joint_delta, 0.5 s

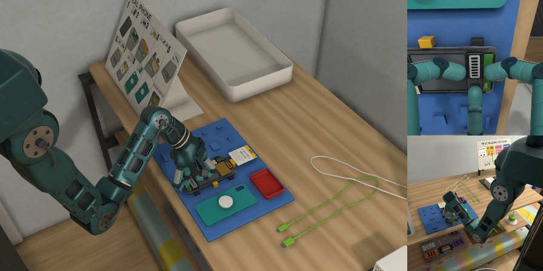R joints 8 8 115 -32 -96 -137, 426 -109 30, -1 0 -100, -46 89 0, 26, tips 0 -22 136, 19 11 137, -18 10 136. Torso joints 646. Base. Camera -262 -603 1041, 60 38 -70, 49 -87 -5

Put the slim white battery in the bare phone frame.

R500519532496458474501t500500500i500500500m500500500 B500500500
